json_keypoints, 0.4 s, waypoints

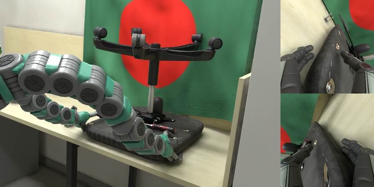R 796 -633 54, 92 -17 -34, -38 -51 -77, 74, tips 0 -46 146, 12 45 147, -12 45 147. L 876 -191 53, 91 -25 -34, 12 -63 77, 70, tips 0 43 145, 12 -44 147, -12 -43 147. Camera -406 -931 591, 90 36 -25, 39 -92 7
{"right": {"points": [685.3, -612.5, 95.1, 814.0, -609.0, 90.3, 778.4, -657.1, 18.0], "thumb": [0.0, -45.9, 145.9], "index": [11.5, 45.2, 146.9], "middle": [-11.5, 45.1, 146.9]}, "left": {"points": [767.1, -161.2, 94.2, 881.0, -219.4, 87.5, 870.5, -163.0, 18.6], "thumb": [0.0, 43.1, 145.3], "index": [11.5, -43.9, 147.0], "middle": [-11.5, -43.3, 147.1]}}

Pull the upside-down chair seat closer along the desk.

{"right": {"points": [685.2, -612.4, 94.7, 811.8, -611.7, 85.6, 780.4, -654.1, 21.8], "thumb": [0.0, -40.1, 145.8], "index": [11.5, 38.6, 146.9], "middle": [-11.5, 38.6, 146.9]}, "left": {"points": [767.2, -161.3, 94.4, 880.6, -216.3, 83.9, 871.3, -166.3, 22.8], "thumb": [0.0, 37.7, 145.6], "index": [11.5, -37.8, 146.5], "middle": [-11.5, -36.8, 146.7]}}
